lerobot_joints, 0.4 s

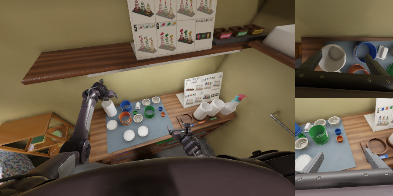R joints -14 63 -62 121 49 -33 42, 363 -235 986, 78 0 -62, 0 -100 0, 104. L joints 28 10 -5 67 -31 -72 37, 652 246 999, 34 2 -94, 8 -100 1, 108. Torso joints 946. Base. Head -7 53. Camera 129 -3 1649, 60 -8 -80, -12 -99 0
{"right_j1.pos": -13.6, "right_j2.pos": 62.6, "right_j3.pos": -61.7, "right_j4.pos": 120.7, "right_j5.pos": 48.5, "right_j6.pos": -33.4, "right_j7.pos": 41.8, "right_grip.pos": 94, "left_j1.pos": 28.1, "left_j2.pos": 9.9, "left_j3.pos": -4.7, "left_j4.pos": 67.2, "left_j5.pos": -31.1, "left_j6.pos": -72.0, "left_j7.pos": 37.4, "left_grip.pos": 99, "t1.pos": 946.3, "forward.pos": 0.0, "left.pos": 0.0, "turn_left.pos": 0.0, "pan.pos": -6.8, "tilt.pos": 52.6}

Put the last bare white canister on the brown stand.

{"right_j1.pos": -13.5, "right_j2.pos": 62.9, "right_j3.pos": -61.5, "right_j4.pos": 120.6, "right_j5.pos": 48.1, "right_j6.pos": -33.3, "right_j7.pos": 42.4, "right_grip.pos": 94, "left_j1.pos": 28.3, "left_j2.pos": 9.9, "left_j3.pos": -5.1, "left_j4.pos": 67.0, "left_j5.pos": -30.8, "left_j6.pos": -72.0, "left_j7.pos": 37.5, "left_grip.pos": 99, "t1.pos": 946.3, "forward.pos": -2.2, "left.pos": 14.4, "turn_left.pos": 1.9, "pan.pos": -6.8, "tilt.pos": 52.6}
